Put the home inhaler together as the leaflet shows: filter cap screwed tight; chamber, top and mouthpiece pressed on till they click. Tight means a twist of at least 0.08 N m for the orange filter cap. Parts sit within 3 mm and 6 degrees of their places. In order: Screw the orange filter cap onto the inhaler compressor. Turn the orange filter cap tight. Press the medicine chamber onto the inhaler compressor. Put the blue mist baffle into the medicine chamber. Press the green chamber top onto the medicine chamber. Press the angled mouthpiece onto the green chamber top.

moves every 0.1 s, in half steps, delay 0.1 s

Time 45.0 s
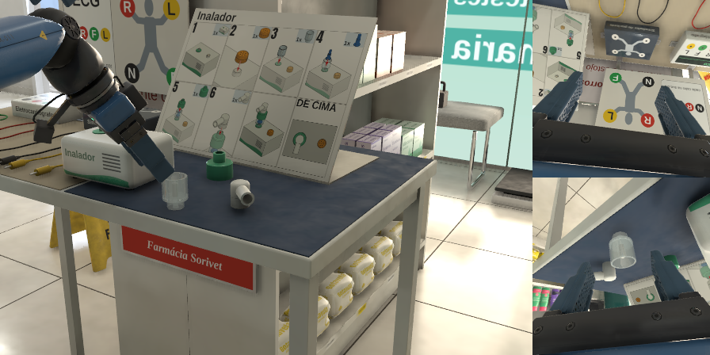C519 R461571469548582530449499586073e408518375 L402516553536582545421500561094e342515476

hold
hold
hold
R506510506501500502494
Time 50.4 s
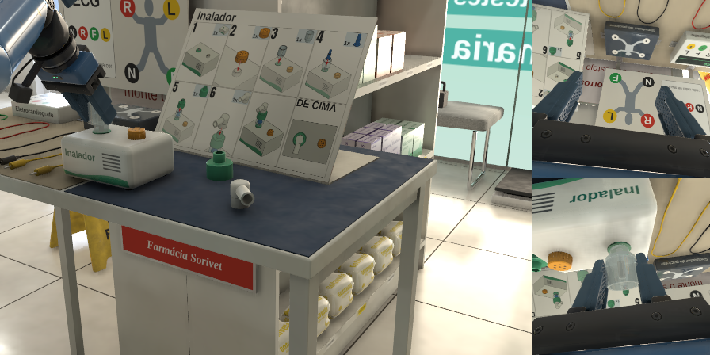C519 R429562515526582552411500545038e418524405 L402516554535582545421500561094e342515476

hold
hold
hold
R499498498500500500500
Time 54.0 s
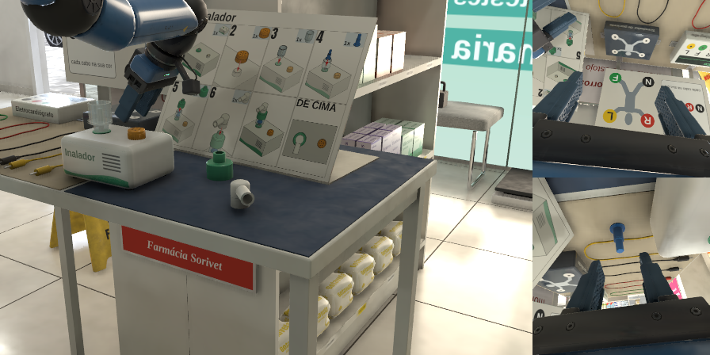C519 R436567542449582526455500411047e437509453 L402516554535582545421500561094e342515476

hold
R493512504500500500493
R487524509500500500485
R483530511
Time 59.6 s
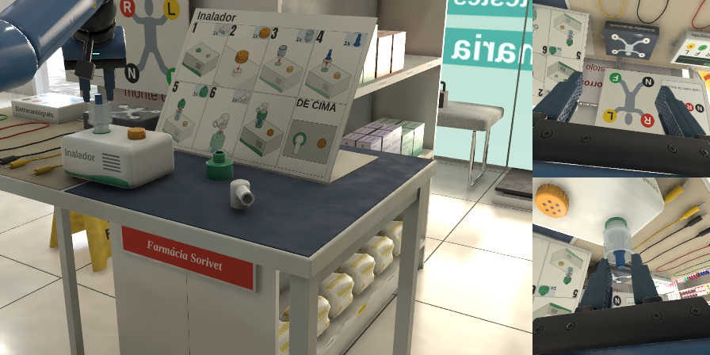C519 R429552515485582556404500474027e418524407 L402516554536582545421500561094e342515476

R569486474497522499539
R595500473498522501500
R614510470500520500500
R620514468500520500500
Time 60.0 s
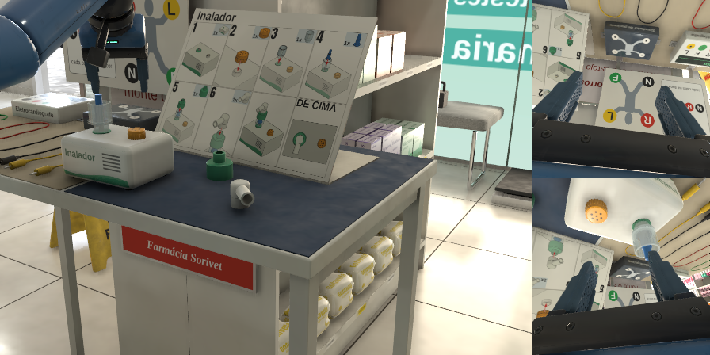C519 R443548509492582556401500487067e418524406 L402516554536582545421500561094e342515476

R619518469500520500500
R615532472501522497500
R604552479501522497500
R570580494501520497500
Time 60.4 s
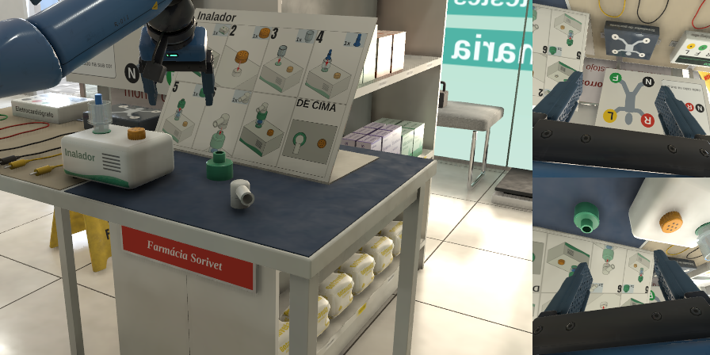C519 R469553502501582557400499502080e419524408 L402516554536582545421500561094e342515476

R535596506499516498500
R511580509499510498500
R498554508502506499500
R494526506
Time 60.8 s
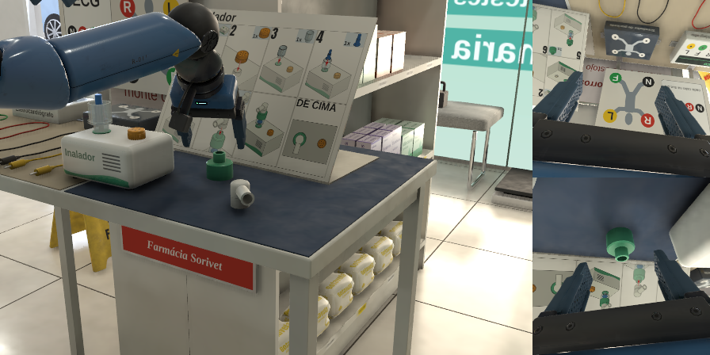C519 R480571502508582557401500514080e421524410 L402516554535582545421500561094e342515476

R496508501
hold
hold
R504510509498500501493
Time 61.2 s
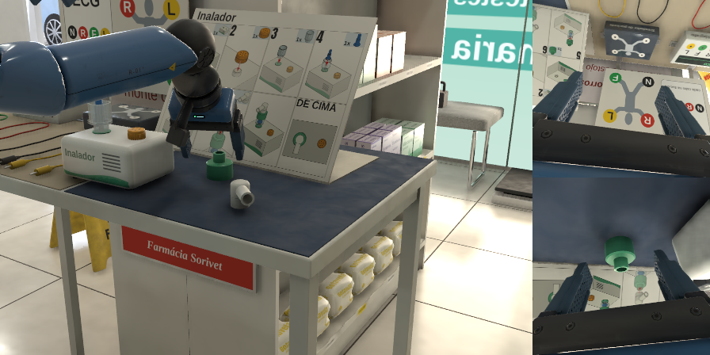C519 R479574502509582557401500515080e420524409 L402516554536582545421500561094e342515476

R507522517498500501486
R505530523
R504532524501500497486
R504528521
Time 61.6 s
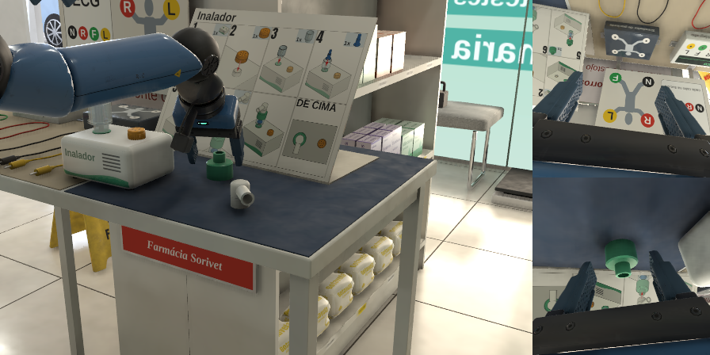C519 R480579505508582556401499515066e423524412 L402516554536582545421500561094e342515476

R503522515500500500500
R500512507
hold
R500500500
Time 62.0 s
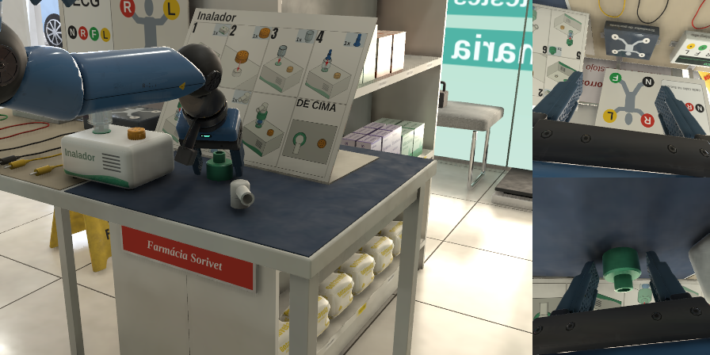C519 R481584509509582556401500515062e425524415 L402516554536582545421500561094e342515476

hold
R500498500500500500476
R500498500
hold
hold
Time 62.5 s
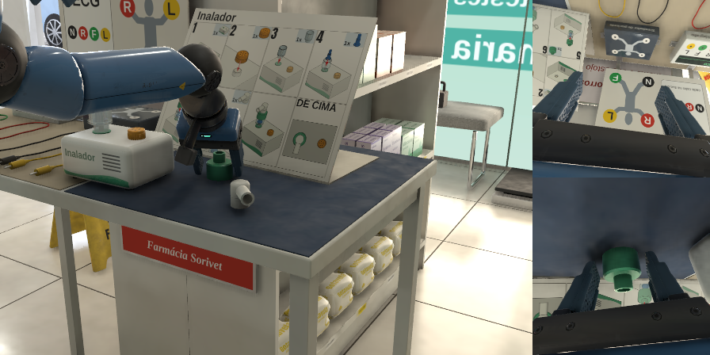C519 R481584509509582556401500515053e425524415 L402516554536582545421500561094e342515476

hold
hold
R500496500
R499476498500500500490
R496454498
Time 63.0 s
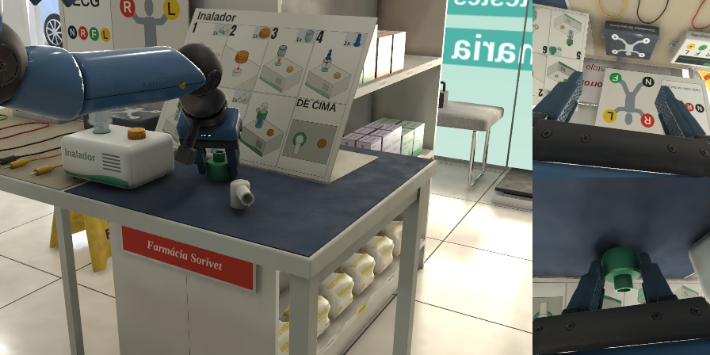C519 R481583509509582556401500515046e425524415 L402516554536582545421500561094e342515476

R484428494
R470408487501500502500
R452398479502500503500
R440396478
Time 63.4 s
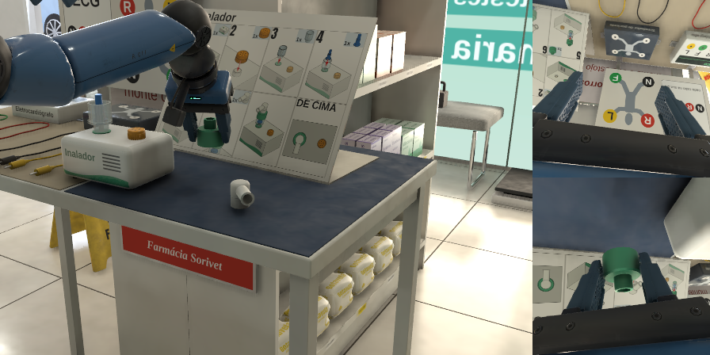C519 R476565507508582557401500515046e422524412 L402516554535582545421500561094e342515476

R426402482499500503500
R412414491
R398442510
R386472527
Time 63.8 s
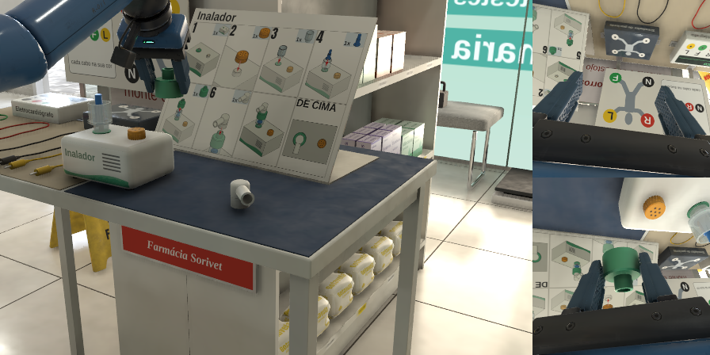C519 R458545504508582557401499516046e417524405 L402516553536582545421500561094e342515476

R384498538500498500500
R392514543501498497500
R416516536
R443510523500500500500
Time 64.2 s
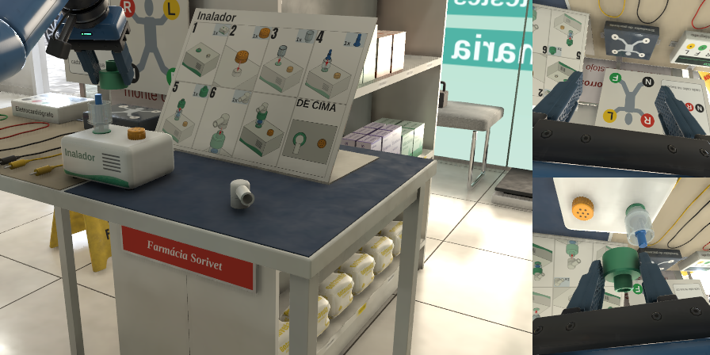C519 R435545513509582557401500515046e418524404 L402516554535582545421500561094e342515476

R472506512
hold
hold
hold
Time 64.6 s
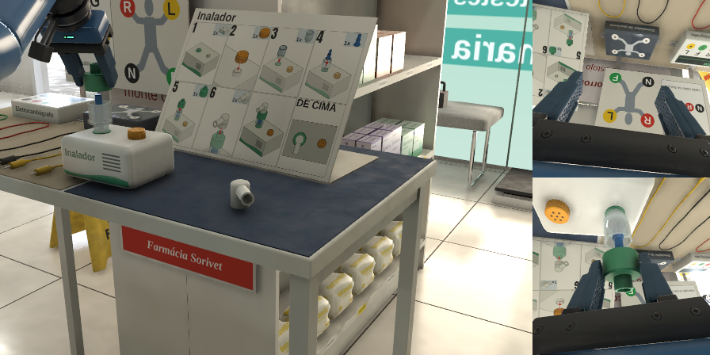C519 R429546515509582557401500516046e418524406 L402516554536582545421500561094e342515476

R498508501493500500500
R499518503486500500500
R501520504482500502500
R501520504485500503500
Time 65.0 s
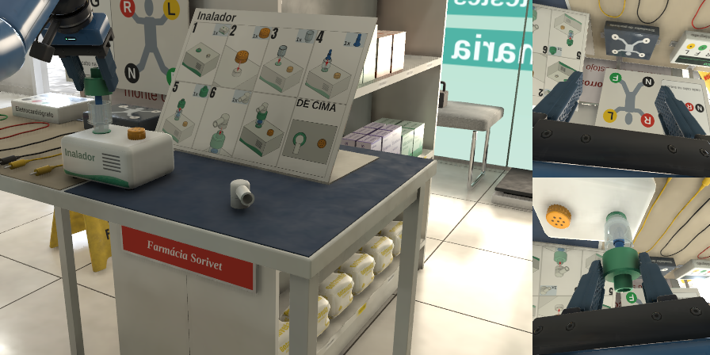C519 R429549515509586551401501515046e418524409 L402516553536582545421500561094e342515476

R501514502491500501500
R501508497
R498506494
R497504492
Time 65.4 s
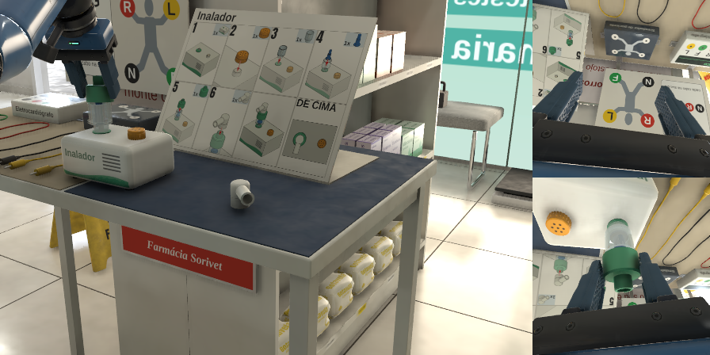C519 R429552515508589546401501515046e418524413 L402516554536582545421500561094e342515476

R498502494
R499502496
R499504496507500500500
R499508496515500497500
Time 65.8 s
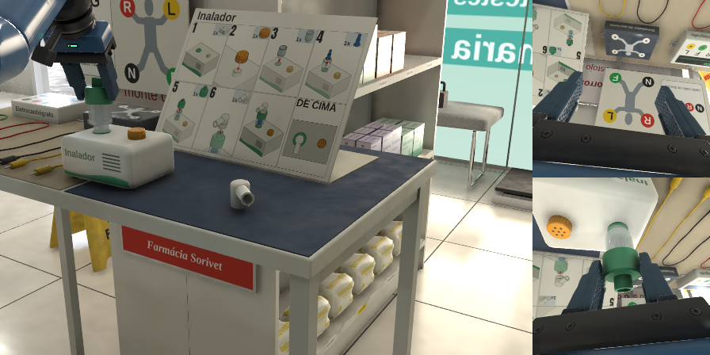C519 R429553515508588547401501515046e418524411 L402516554536582545421500561094e342515476

R501510497517500496500
R500512500512500499500
R500516500504500499500
R501522502
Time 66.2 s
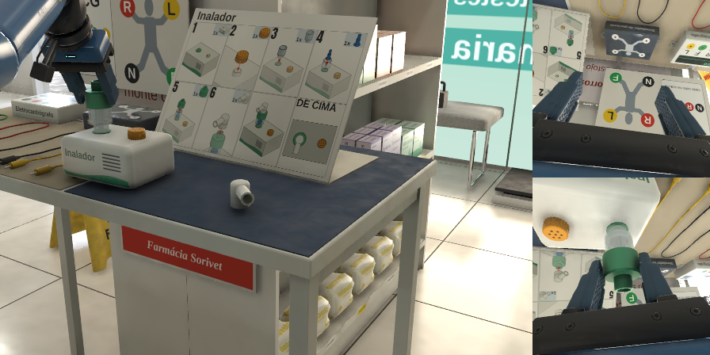C519 R429554514509582557401500516046e418524404 L402516553536582545421500561094e342515476

hold
hold
R500508500
R500498500
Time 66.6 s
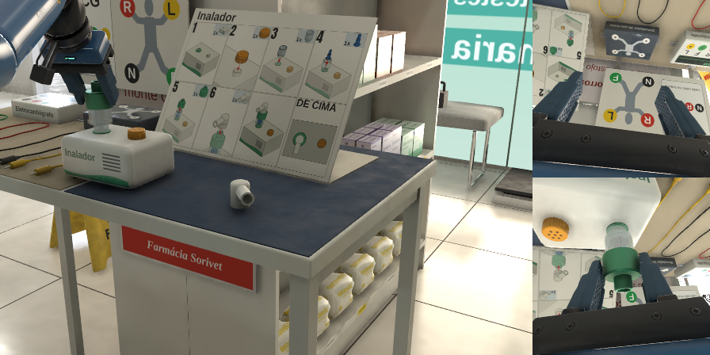C519 R429554514510581557401501516046e418524403 L402516553536582545421500561094e342515476

R500494500
hold
hold
R499498498
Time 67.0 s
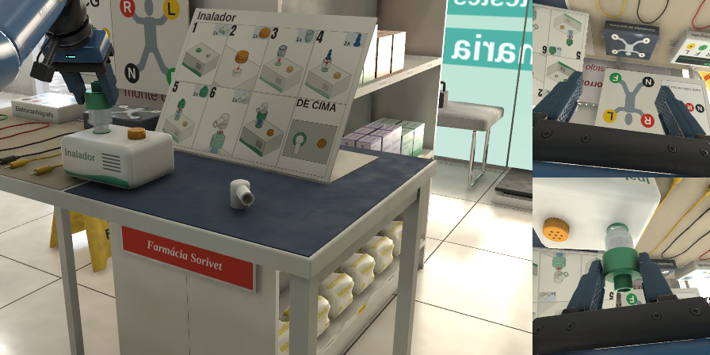C519 R429554514509583556401501516046e418524404 L402516554535582545421500561094e342515476

hold
hold
hold
hold
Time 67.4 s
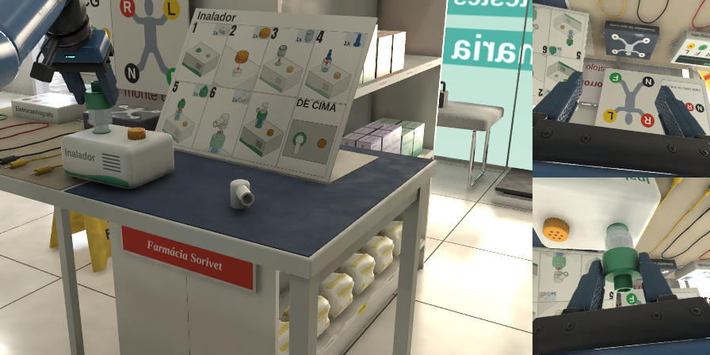C519 R429554514509583556401501516046e418524404 L402516554536582545421500561094e342515476

hold
hold
hold
R500498500500500500512
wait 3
R499500498
hold
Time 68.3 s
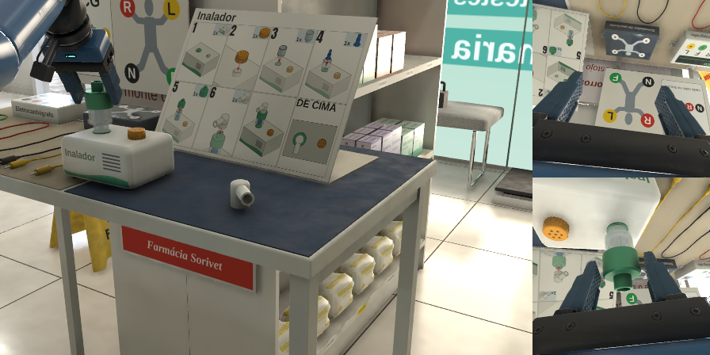C519 R429554514509582556401501516058e418524404 L402516554536582545421500561094e342515476

hold
R500488493
R498470482500500500506
R500450467
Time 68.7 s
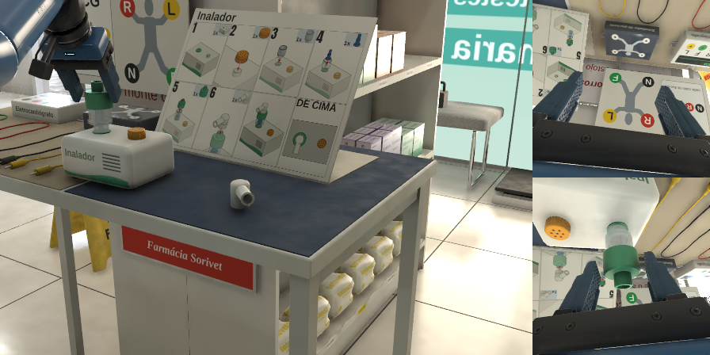C519 R429552513509582556401501516058e418524404 L402516554536582545421500561094e342515476

R504434452
R531444441500496500500
R566472437500492500500
R591494438500492500500
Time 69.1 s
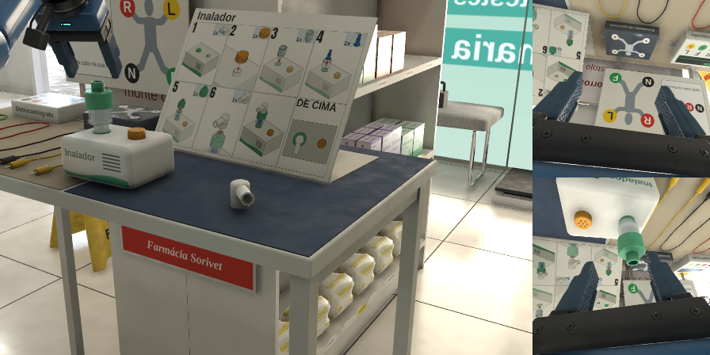C519 R434540502508582556401501513064e417524398 L402516554536582545421500561094e342515476

R599508439500492500500
R601520443500490500500
R599532444500490500500
R594546447499492498500
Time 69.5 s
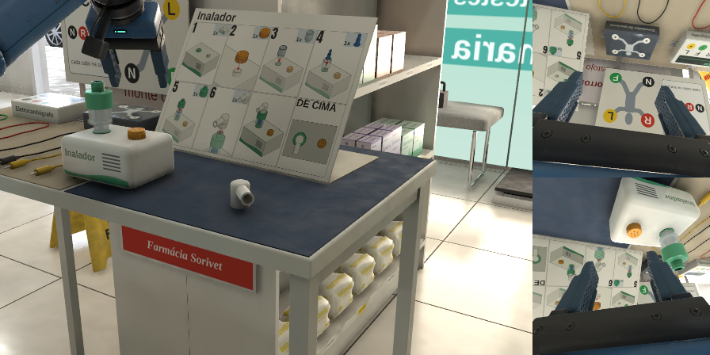C519 R455543489503582557400500506064e410523394 L402516553536582545421500561094e342515476

R589560450499492498500
R585570451500492500500
R582576453500494500500
R578576455499494498500
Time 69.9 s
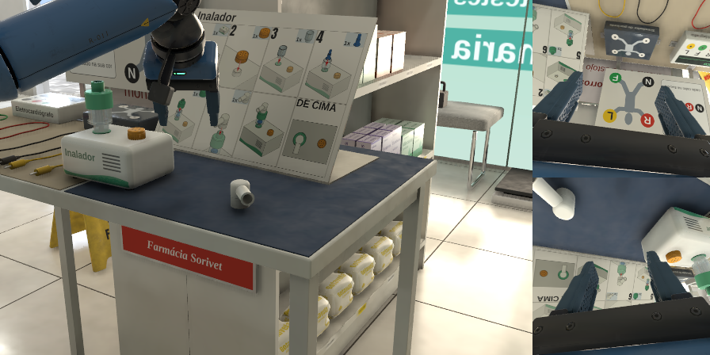C519 R474556477499582558400500499064e409523400 L402516554536582545421500561094e342515476

R574574456497494499500
R561562465497496499500
R544544476499496498500
R526526485
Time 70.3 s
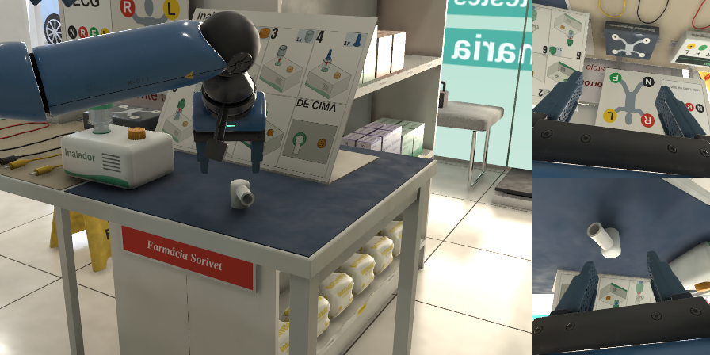C519 R489571469497582557400500495064e415524405 L402516554536582545421500561094e342515476

R510510493
hold
hold
R498512508500500500494
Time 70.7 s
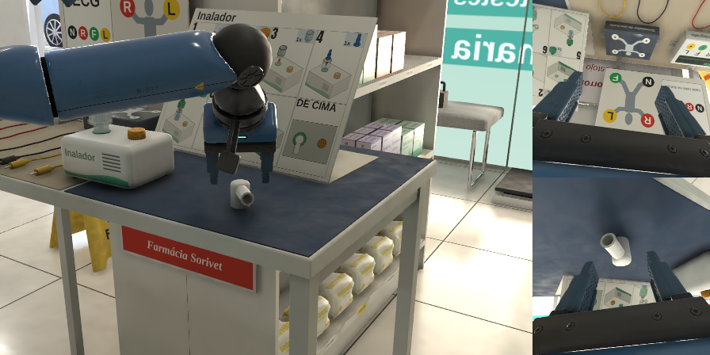C519 R491573468497582557400500494064e418524406 L402516554536582545421500561094e342515476

R499524517500500500487
R500530522
R500532522500500500483
R499530520
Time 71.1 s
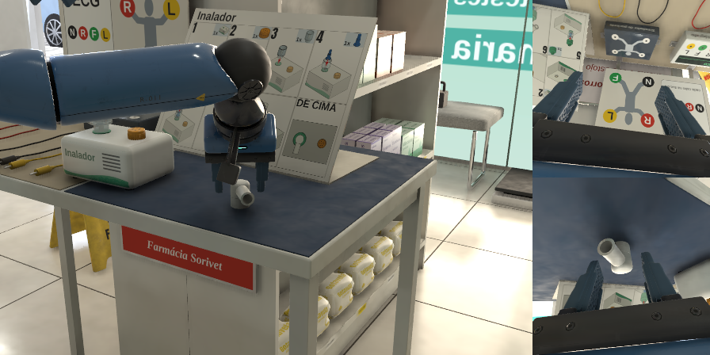C519 R491579471497582557400500494046e419524407 L402516554535582545421500561094e342515476

R499524517
R499512510
hold
hold
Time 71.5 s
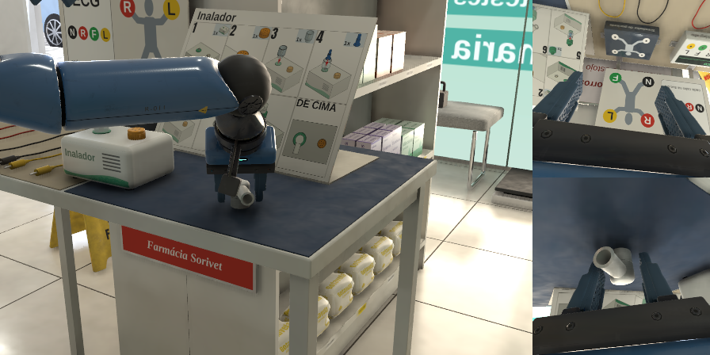C519 R491583475497582557400500494046e421524408 L402516554536582545421500561094e342515476

hold
hold
R499500498500500500476
hold
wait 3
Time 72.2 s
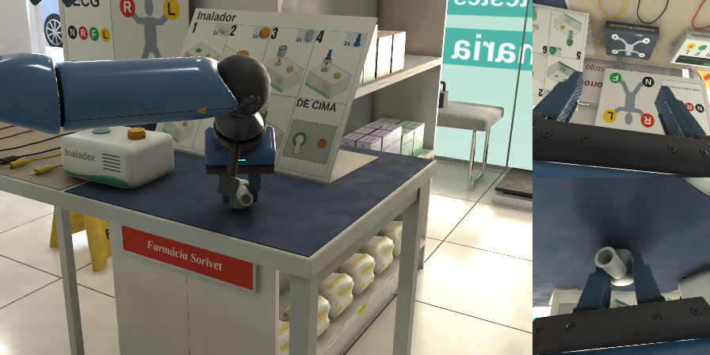C519 R491583474497582557400500494029e421524408 L402516554536582545421500561094e342515476

hold
R500488500
R498470501500500500490
R489450509500504500500
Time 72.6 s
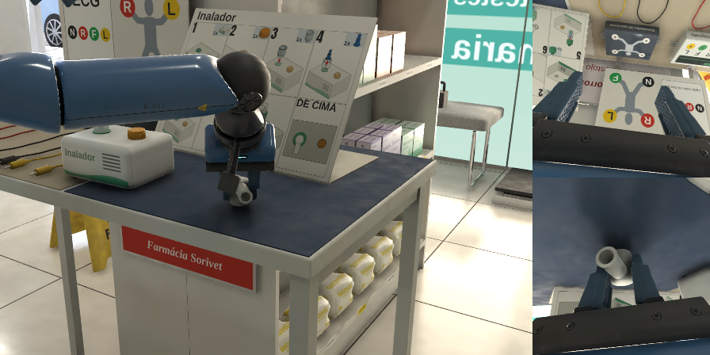C519 R491581474497582557400500494029e420524408 L402516554536582545421500561094e342515476

R474434519500510500500
R454426533500516500500
R437428546500524500500
R429432552501528502500
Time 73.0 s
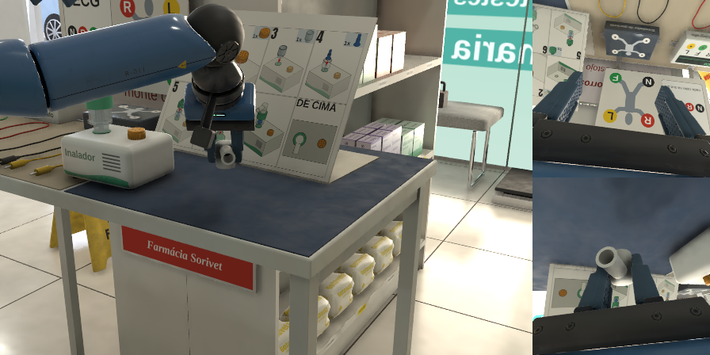C519 R484566480503582556400501504028e415524405 L402516554535582545421500561094e342515476

R426432554503526501500
R427432556503526501500
R428434555501528502500
R427434553501528502500
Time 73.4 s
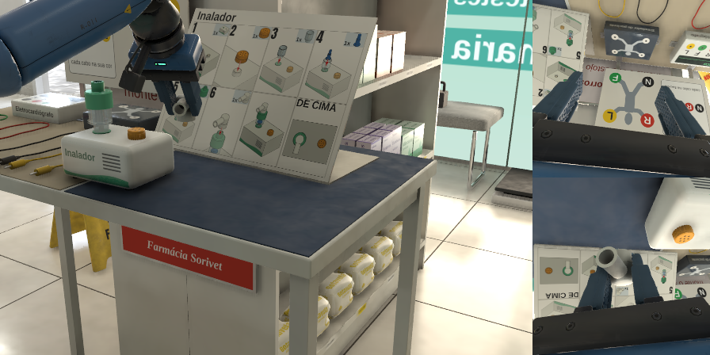C519 R467551492515582555403501525028e411524399 L402516554535582545421500561094e342515476

R426432554501528502500
R421442555500530500500
R416458554500532500500
R410478552501532502500
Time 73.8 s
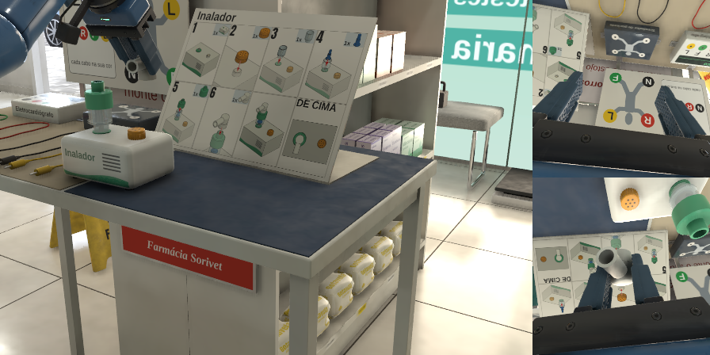C519 R450538504528582550412501547028e417524403 L402516554535582545421500561094e342515476

R409502548501530502500
R422514537501526502500
R443518523501520502500
R467514512500510500500
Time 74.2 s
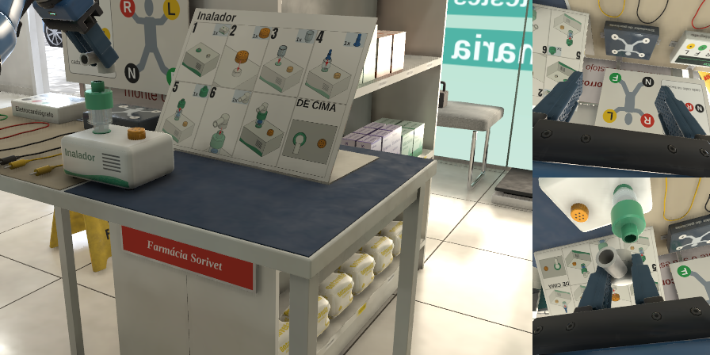C519 R432538514538582544424500565028e417524415 L402516554535582545421500561094e342515476

R488506503500504500500
hold
hold
hold
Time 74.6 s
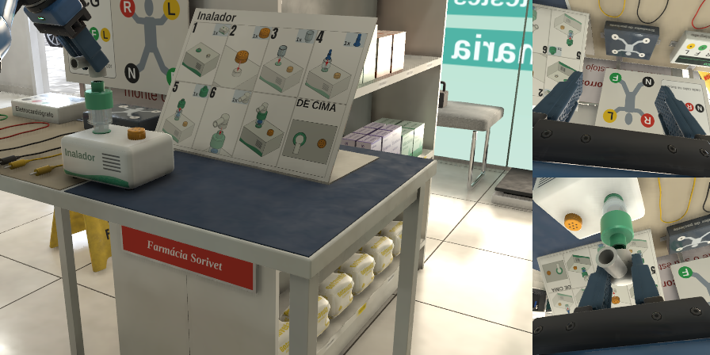C519 R429540515539582542426500568028e416524417 L402516554536582545421500561094e342515476

R500502500494494506500
R499506503488490511500
R499506503486492512500
R500506500486492512500
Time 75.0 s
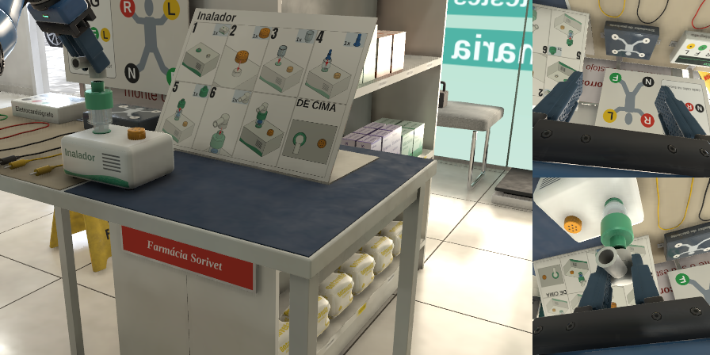C519 R429541515533586539423500564028e417523419 L402516554536582545421500561094e342515476

R502506499
R500508500
R498506497
R496502493
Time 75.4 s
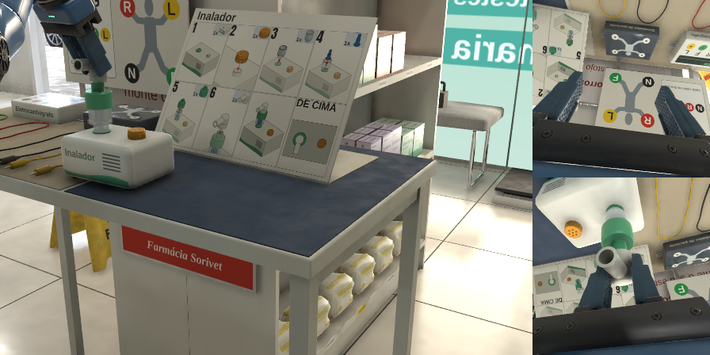C519 R429542515528589536422500562028e417523421 L402516554536582545421500561094e342515476

R496502493
R494504494
R495508496507500496500
R496510498512500489500
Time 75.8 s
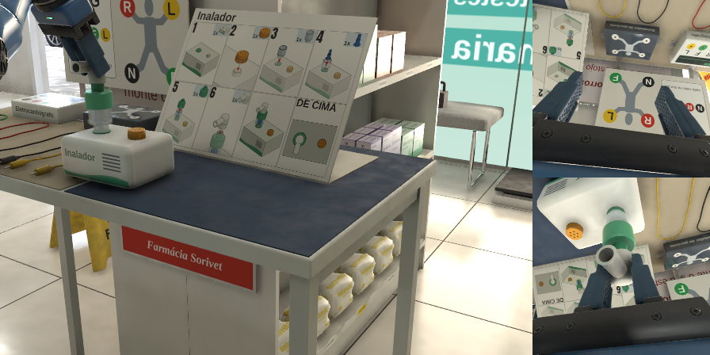C519 R429543514529588537422500562028e417523420 L402516554535582545421500561094e342515476

R497514499512498489500
R500522500508498494500
R501528502
R501530502
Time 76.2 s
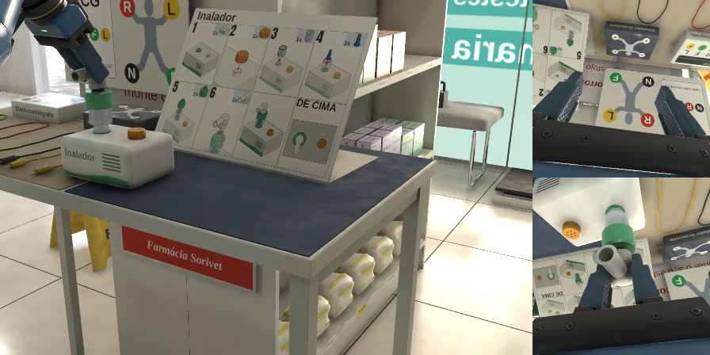C519 R429545514535582545421500562029e417524414 L402516553536582545421500561094e342515476

R500528500498500501500
hold
R498508501
R500496500
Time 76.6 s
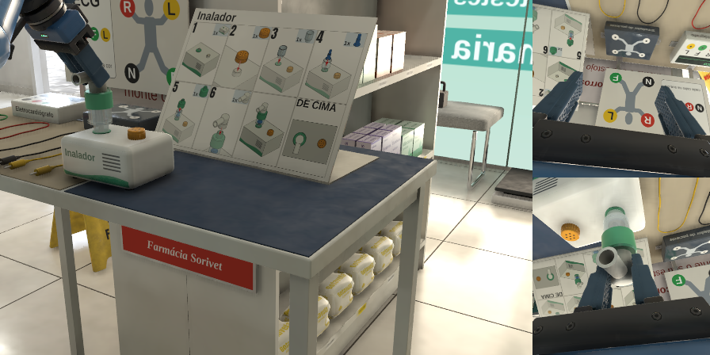C519 R429546514536582546421500562028e417524413 L402516553536582545421500561094e342515476

R500494500497500502500
R498494501
hold
hold
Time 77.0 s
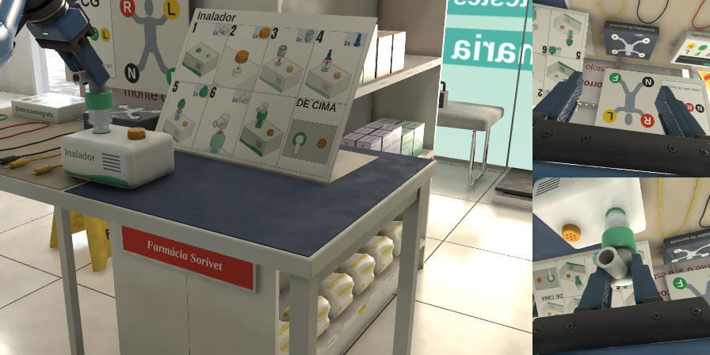C519 R429546514535583543421500562028e417524414 L402516554535582545421500561094e342515476

hold
hold
R500500500500500500500
hold
hold
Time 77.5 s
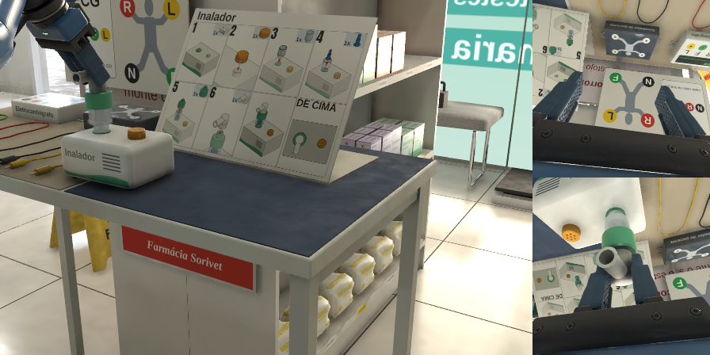C519 R429546514534583543421500562028e417524414 L402516554536582545421500561094e342515476

hold
R500500500500500500514
hold
hold
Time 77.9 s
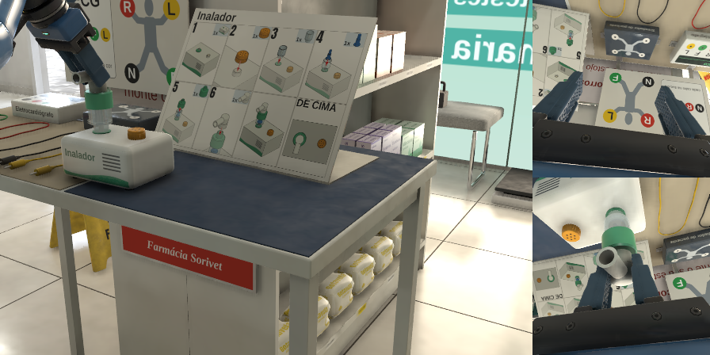C519 R429546514534583543421500562028e417524414 L402516554536582545421500561094e342515476

hold
hold
hold
R499498498
R493484493
